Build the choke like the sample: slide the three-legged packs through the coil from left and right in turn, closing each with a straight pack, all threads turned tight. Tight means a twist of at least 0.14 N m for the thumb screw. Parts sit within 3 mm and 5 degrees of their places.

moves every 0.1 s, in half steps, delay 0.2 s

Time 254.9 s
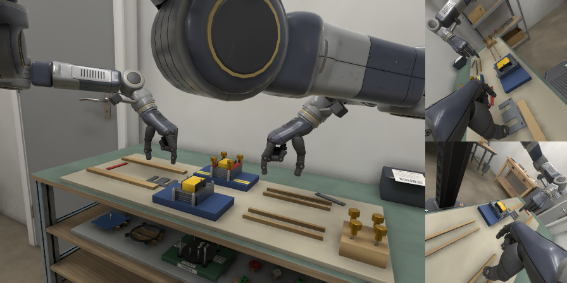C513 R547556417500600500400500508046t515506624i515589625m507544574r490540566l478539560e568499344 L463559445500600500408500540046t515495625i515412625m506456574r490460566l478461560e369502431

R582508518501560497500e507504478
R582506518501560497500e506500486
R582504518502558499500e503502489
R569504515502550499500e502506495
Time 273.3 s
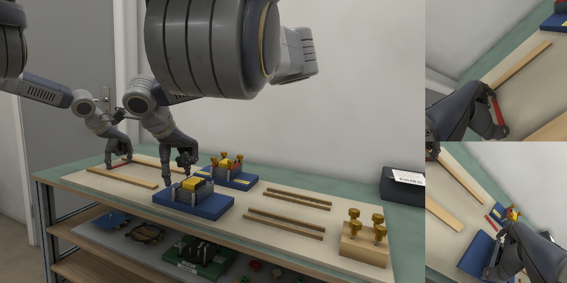C513 R479563418515599492547500588048t515504625i515590625m507544575r490540566l479539559e532489384 L422575476500600500448500414045t515494624i515413625m506456574r490460566l478461560e347496412

R503506496t500503500i500495500 Li500505500
R504506498t500503500 Lt499499500i500501500
R504504495t500503500 Lt500490500i501508500m500500499r500500499l501500499
R506500494t500499500 Lt501482499i502516499m500500497r500500497l501500497
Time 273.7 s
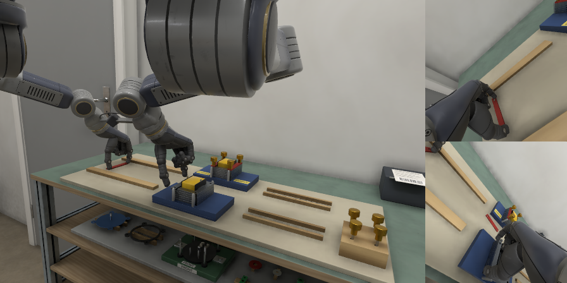C513 R478564418521597489547500588041t515508625i515584625m507544575r490540567l479539560e527489386 L422575476500600500448500414043t515494624i515415625m506456574r490460566l478461560e347496412

R508498494t500504500i500494500m500500499r500500499l500500499 Lt501477498i502521498
R510498493t500502500i500500499m499500500l501500500 Lm500500497r500500497l501500497
R509500495t500505500i500496500m500500499l500500499 Lm500500497r500500497l501500497
R505500497t500500499i500503500m500500501l500500501 Lm500500497r500500497
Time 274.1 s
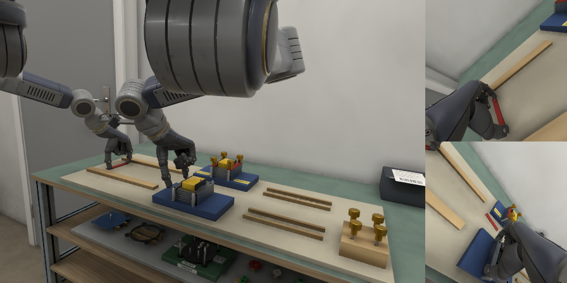C513 R479564418521597489547500588037t515510625i515580626m507544574r490540566l479539560e529489386 L422575476500600500448500414043t516493624i515415625m506456572r490460564l479461558e347496412

Rt500499500m500500501 L500500496m500500497r500500497l500500498
Rt500496500i500505500 L500496496m500500497r500500497l500500498
R497496499t500493500i500508500 L501488497
R494492501501500502500m500500499 L501480497m500500497r500499498l500499498
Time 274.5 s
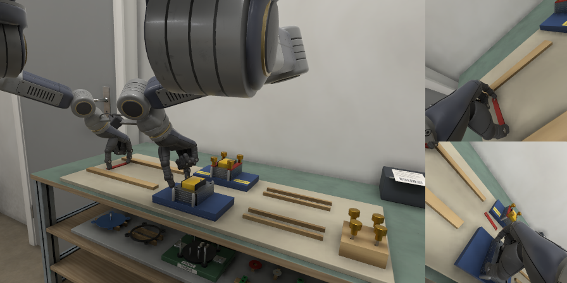C513 R480564417521597489547500588035t515512624i515580625m506544575r490540566l479539560e530489386 L422575476500600500448500414043t516493624i515415625m506456568r490460560l479461555e347496412

R492482502504500507500 L501474497
R494472501507500512500l500500499 L501472497
R499460498509500518500e534480482 L501472497m500499498r499499499l500499499
R506454494511500521500e545478474 L501474497
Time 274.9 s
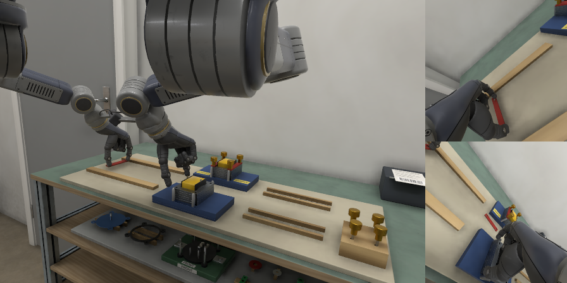C513 R479562418519598490547500588045t515506624i515588625m506544574r490540566l479539560e530489385 L422571476500600500448500414043t516493624i515415626m506456565r491460558l479460552e346494412

R508458494510500519500e542482473 L501480497
R508466494507500514500 L501486497r500499499l500499499
R508476494505500509500
R504486495503500505500
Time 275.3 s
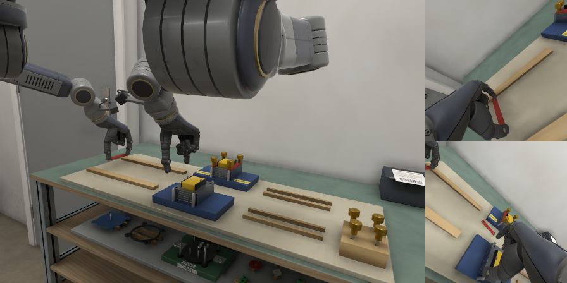C513 R479554418505600497547500588046t515505624i515588625m506544574r490540566l478539559e539484380 L422566476500600500448500414043t516493624i515415626m506455563r490459557l478459551e346491411

hold
R501498497
hold
hold
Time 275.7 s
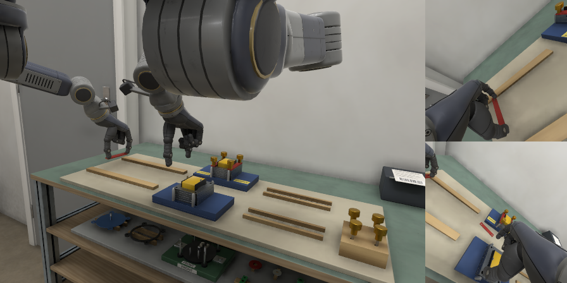C513 R480550418500600499547500588046t515505624i515588625m506544574r490540566l478539559e542483378 L422566476500600500448500414043t516493624i515415626m506455563r490458556l478458551e346490411

R507500492501494502500 L505498493500508500500
R518500486501486502500 L511496487500516500500
R534498478500476500500 L520494478500528500500
R549498469500466500500e568486432 L529494469500544500500e504492503
R565498461500454500500e590480396 L538494460499558498500
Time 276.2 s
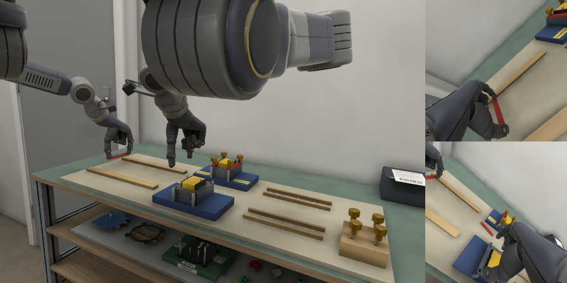C513 R482550416500600500540500592046t515505624i515588625m506544574r490540566l478539559e545483375 L423565474500600500441500419043t516493624i515415626m506455563r490458556l478458551e346490411

R577498453500444500500e594480360 L544494454499568498500
R576500451500442500500e579478345 L545494452502570499500
R573500455500446500500e557482346 L543492453502568499500
R566498458500450500500e538500358 L538492460501562497500
